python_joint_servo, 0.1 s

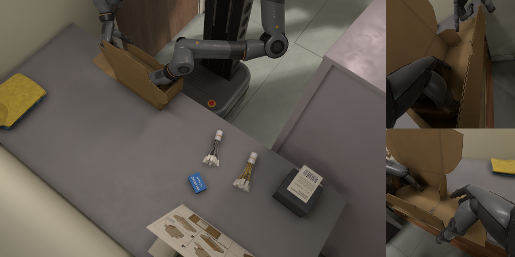R joints -14 25 -8 121 50 -61 19, 454 -175 38, -11 60 -79, 99 11 -6, 71, tips 17 -12 122, 29 106 123, 6 44 75, -13 40 67. L joints 15 33 -42 110 35 -59 -2, 496 53 14, 0 0 -100, -62 79 0, 72, tips 17 13 121, 29 -107 123, 6 -44 75, -13 -40 67. Torso joints 650. Base. Camera 1023 600 1146, -37 -26 -89, -59 81 1
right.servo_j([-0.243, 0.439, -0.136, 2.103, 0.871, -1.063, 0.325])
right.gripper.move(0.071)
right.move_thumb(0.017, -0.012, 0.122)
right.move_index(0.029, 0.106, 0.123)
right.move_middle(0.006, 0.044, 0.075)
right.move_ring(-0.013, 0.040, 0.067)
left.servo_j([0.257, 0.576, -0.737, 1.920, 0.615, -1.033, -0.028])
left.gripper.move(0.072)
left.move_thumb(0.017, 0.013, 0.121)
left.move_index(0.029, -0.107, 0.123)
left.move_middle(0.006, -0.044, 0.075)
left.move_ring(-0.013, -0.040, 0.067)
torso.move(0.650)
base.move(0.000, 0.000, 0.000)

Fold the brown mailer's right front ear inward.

right.servo_j([-0.246, 0.342, -0.181, 2.099, 0.649, -1.013, 0.486])
right.move_thumb(0.017, -0.013, 0.122)
left.servo_j([0.248, 0.570, -0.744, 1.897, 0.610, -1.005, -0.039])
left.gripper.move(0.058)
left.move_thumb(0.018, 0.008, 0.122)
left.move_index(0.029, -0.104, 0.124)
